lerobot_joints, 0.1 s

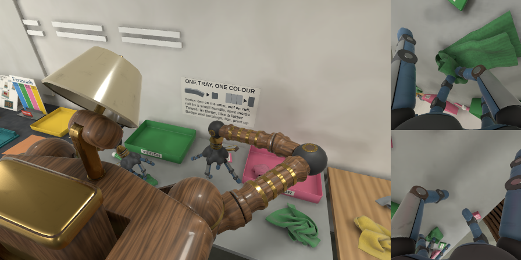R joints 47 99 -98 119 94 -78 -94, 588 -163 998, 0 0 -100, -97 26 0, 52, tips 0 -36 179, 144 0 160, 0 36 179, -144 0 159. L joints 80 72 -106 118 91 -66 -55, 526 263 851, 0 -51 -86, -1 86 -51, 2, tips 0 11 178, 124 0 174, 2 -10 181, -121 0 175. Torso joints 319. Base. Camera -244 -368 1908, 75 28 -60, 35 -94 -1
{"right_j1.pos": 46.6, "right_j2.pos": 99.5, "right_j3.pos": -98.3, "right_j4.pos": 119.1, "right_j5.pos": 94.0, "right_j6.pos": -78.1, "right_j7.pos": -93.6, "right_grip.pos": 27, "right_thumb_x.pos": 0.0, "right_thumb_y.pos": -35.8, "right_thumb_z.pos": 178.6, "right_index_x.pos": 143.7, "right_index_y.pos": -0.1, "right_index_z.pos": 159.7, "right_middle_x.pos": -0.1, "right_middle_y.pos": 36.1, "right_middle_z.pos": 178.7, "right_ring_x.pos": -144.0, "right_ring_y.pos": 0.1, "right_ring_z.pos": 159.4, "left_j1.pos": 80.4, "left_j2.pos": 71.9, "left_j3.pos": -105.9, "left_j4.pos": 118.2, "left_j5.pos": 91.5, "left_j6.pos": -65.8, "left_j7.pos": -54.8, "left_grip.pos": 1, "left_thumb_x.pos": 0.0, "left_thumb_y.pos": 11.4, "left_thumb_z.pos": 178.1, "left_index_x.pos": 124.1, "left_index_y.pos": 0.0, "left_index_z.pos": 174.1, "left_middle_x.pos": 2.0, "left_middle_y.pos": -9.7, "left_middle_z.pos": 180.6, "left_ring_x.pos": -120.7, "left_ring_y.pos": 0.0, "left_ring_z.pos": 175.5, "t1.pos": 318.6, "forward.pos": 0.0, "left.pos": 0.0, "turn_left.pos": 0.0}

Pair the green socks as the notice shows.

{"right_j1.pos": 46.6, "right_j2.pos": 99.5, "right_j3.pos": -98.3, "right_j4.pos": 119.1, "right_j5.pos": 94.0, "right_j6.pos": -78.1, "right_j7.pos": -93.6, "right_grip.pos": 27, "right_thumb_x.pos": 0.0, "right_thumb_y.pos": -35.7, "right_thumb_z.pos": 179.0, "right_index_x.pos": 146.9, "right_index_y.pos": -0.1, "right_index_z.pos": 156.5, "right_middle_x.pos": 0.0, "right_middle_y.pos": 36.9, "right_middle_z.pos": 179.0, "right_ring_x.pos": -146.5, "right_ring_y.pos": 0.1, "right_ring_z.pos": 157.0, "left_j1.pos": 80.5, "left_j2.pos": 71.8, "left_j3.pos": -106.0, "left_j4.pos": 118.1, "left_j5.pos": 91.5, "left_j6.pos": -65.8, "left_j7.pos": -55.0, "left_grip.pos": 0, "left_thumb_x.pos": 0.0, "left_thumb_y.pos": -3.6, "left_thumb_z.pos": 169.2, "left_index_x.pos": 129.1, "left_index_y.pos": 0.0, "left_index_z.pos": 170.6, "left_middle_x.pos": -0.1, "left_middle_y.pos": 16.9, "left_middle_z.pos": 162.3, "left_ring_x.pos": -120.4, "left_ring_y.pos": 0.0, "left_ring_z.pos": 175.6, "t1.pos": 318.5, "forward.pos": -0.2, "left.pos": 0.2, "turn_left.pos": 0.0}
